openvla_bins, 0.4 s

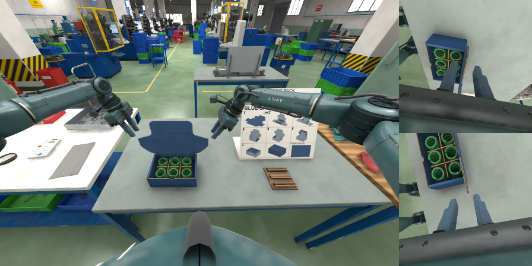R 65 1 592, -46 67 58, 1 -66 75, 30. L -291 -7 591, 31 74 60, 6 -64 77, 30. Base. Head 0 40. Camera 606, 0 -76 -65

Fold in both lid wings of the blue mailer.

127 130 133 127 130 132 70 125 131 133 127 132 132 69 128 128 128 128 128
